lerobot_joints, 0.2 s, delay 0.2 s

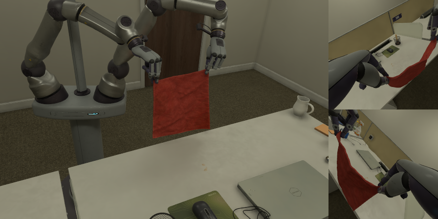R joints -73 49 86 -64 33 74, 331 382 310, 21 14 -97, 70 67 24, 0, tips 17 41 138, 23 54 138, 5 32 82, -11 28 70. L joints 67 6 71 34 78 -64, 243 624 313, 6 -23 -97, -99 -9 -4, 0, tips 17 -40 138, 23 -55 138, 5 -32 82, -11 -27 71. Camera 1313 318 778, -85 9 -53, 9 100 4
{"right_j1.pos": -72.9, "right_j2.pos": 48.9, "right_j3.pos": 86.1, "right_j4.pos": -63.6, "right_j5.pos": 32.7, "right_j6.pos": 73.7, "right_grip.pos": 0, "right_thumb_x.pos": 16.6, "right_thumb_y.pos": 41.5, "right_thumb_z.pos": 137.9, "right_index_x.pos": 22.6, "right_index_y.pos": 54.2, "right_index_z.pos": 137.8, "right_middle_x.pos": 5.5, "right_middle_y.pos": 32.2, "right_middle_z.pos": 81.7, "right_ring_x.pos": -11.0, "right_ring_y.pos": 27.8, "right_ring_z.pos": 70.2, "left_j1.pos": 66.6, "left_j2.pos": 6.1, "left_j3.pos": 71.4, "left_j4.pos": 33.6, "left_j5.pos": 77.8, "left_j6.pos": -64.4, "left_grip.pos": 0, "left_thumb_x.pos": 17.0, "left_thumb_y.pos": -40.5, "left_thumb_z.pos": 138.3, "left_index_x.pos": 22.7, "left_index_y.pos": -54.9, "left_index_z.pos": 138.1, "left_middle_x.pos": 5.5, "left_middle_y.pos": -32.3, "left_middle_z.pos": 81.6, "left_ring_x.pos": -11.0, "left_ring_y.pos": -27.4, "left_ring_z.pos": 70.9}

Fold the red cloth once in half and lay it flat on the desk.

{"right_j1.pos": -72.8, "right_j2.pos": 48.8, "right_j3.pos": 85.9, "right_j4.pos": -63.2, "right_j5.pos": 32.7, "right_j6.pos": 73.3, "right_grip.pos": 0, "right_thumb_x.pos": 18.6, "right_thumb_y.pos": 61.5, "right_thumb_z.pos": 131.2, "right_index_x.pos": 21.8, "right_index_y.pos": 37.0, "right_index_z.pos": 130.4, "right_middle_x.pos": 5.5, "right_middle_y.pos": 31.8, "right_middle_z.pos": 79.1, "right_ring_x.pos": -10.9, "right_ring_y.pos": 27.8, "right_ring_z.pos": 70.1, "left_j1.pos": 66.5, "left_j2.pos": 6.1, "left_j3.pos": 71.2, "left_j4.pos": 33.3, "left_j5.pos": 77.9, "left_j6.pos": -64.3, "left_grip.pos": 0, "left_thumb_x.pos": 18.5, "left_thumb_y.pos": -61.8, "left_thumb_z.pos": 130.5, "left_index_x.pos": 21.8, "left_index_y.pos": -37.2, "left_index_z.pos": 130.4, "left_middle_x.pos": 5.5, "left_middle_y.pos": -31.4, "left_middle_z.pos": 79.6, "left_ring_x.pos": -10.9, "left_ring_y.pos": -27.7, "left_ring_z.pos": 71.3}
